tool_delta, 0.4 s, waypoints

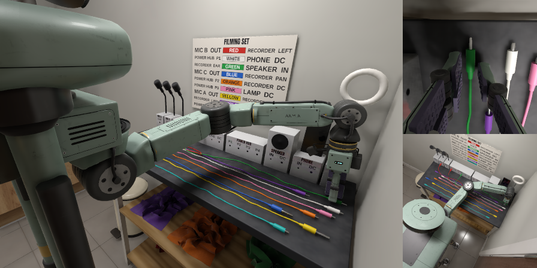R 411 374 481, 8 99 -7, -62 0 -79, 19. Base. Camera 1252, 1 37 93, 100 -3 0

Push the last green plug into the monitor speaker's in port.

R500501508500500500500 B500500500
